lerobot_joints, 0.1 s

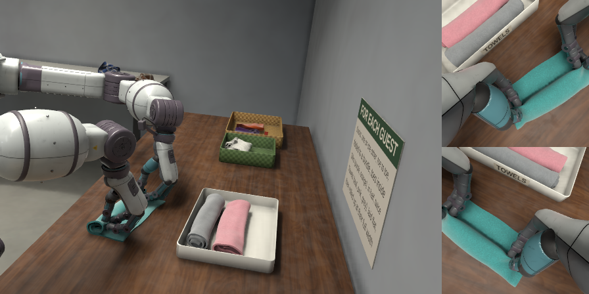R joints 131 46 -100 98 95 -75 58, 729 -151 836, -55 18 -82, 83 -1 -56, 0, tips 19 43 153, 30 62 155, 6 64 154. L joints 119 31 -83 87 90 -86 43, 755 31 837, -59 1 -81, -78 27 57, 4, tips 22 -46 152, 30 -70 153, 6 -70 154. Torso joints 293. Base. Camera 1093 -1069 1402, -10 94 -33, 99 14 9
{"right_j1.pos": 131.1, "right_j2.pos": 46.2, "right_j3.pos": -100.2, "right_j4.pos": 98.5, "right_j5.pos": 95.0, "right_j6.pos": -75.0, "right_j7.pos": 57.5, "right_grip.pos": 0, "right_thumb_x.pos": 18.8, "right_thumb_y.pos": 43.0, "right_thumb_z.pos": 153.4, "right_index_x.pos": 30.2, "right_index_y.pos": 62.5, "right_index_z.pos": 154.7, "right_middle_x.pos": 5.9, "right_middle_y.pos": 64.1, "right_middle_z.pos": 153.9, "left_j1.pos": 119.3, "left_j2.pos": 30.8, "left_j3.pos": -83.2, "left_j4.pos": 87.2, "left_j5.pos": 89.7, "left_j6.pos": -86.0, "left_j7.pos": 43.0, "left_grip.pos": 3, "left_thumb_x.pos": 22.1, "left_thumb_y.pos": -46.2, "left_thumb_z.pos": 152.0, "left_index_x.pos": 30.1, "left_index_y.pos": -70.2, "left_index_z.pos": 153.5, "left_middle_x.pos": 6.4, "left_middle_y.pos": -70.1, "left_middle_z.pos": 153.6, "t1.pos": 293.3, "forward.pos": 0.0, "left.pos": 0.0, "turn_left.pos": 0.0}

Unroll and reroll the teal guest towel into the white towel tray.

{"right_j1.pos": 132.1, "right_j2.pos": 47.3, "right_j3.pos": -100.7, "right_j4.pos": 102.5, "right_j5.pos": 88.7, "right_j6.pos": -72.7, "right_j7.pos": 61.7, "right_grip.pos": 12, "right_thumb_x.pos": 21.8, "right_thumb_y.pos": 34.0, "right_thumb_z.pos": 153.4, "right_index_x.pos": 30.2, "right_index_y.pos": 80.5, "right_index_z.pos": 155.7, "right_middle_x.pos": 5.9, "right_middle_y.pos": 78.1, "right_middle_z.pos": 153.9, "left_j1.pos": 119.3, "left_j2.pos": 30.5, "left_j3.pos": -83.2, "left_j4.pos": 86.7, "left_j5.pos": 90.0, "left_j6.pos": -86.5, "left_j7.pos": 42.4, "left_grip.pos": 0, "left_thumb_x.pos": 22.4, "left_thumb_y.pos": -54.7, "left_thumb_z.pos": 149.1, "left_index_x.pos": 29.7, "left_index_y.pos": -65.6, "left_index_z.pos": 151.8, "left_middle_x.pos": 6.5, "left_middle_y.pos": -68.1, "left_middle_z.pos": 152.8, "t1.pos": 293.4, "forward.pos": 0.1, "left.pos": -0.1, "turn_left.pos": 0.0}
